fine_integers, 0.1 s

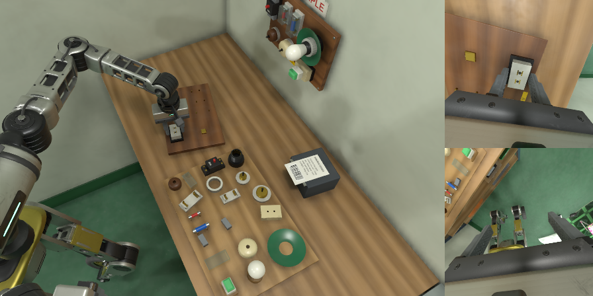R 352 -196 331, 0 0 -100, 0 -100 0, 110. L 343 451 50, 0 0 -100, -95 -32 0, 41. Base. Camera 576 -224 933, -6 57 -82, 100 9 -1
35235,-19633,33109,-31415,0,5,11000,34278,45106,4998,-25461,18360,4,4066,0,0,0

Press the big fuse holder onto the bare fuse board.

35227,-19646,33096,-31413,0,5,11000,34655,44235,6598,-26162,17346,6,4066,0,6,0
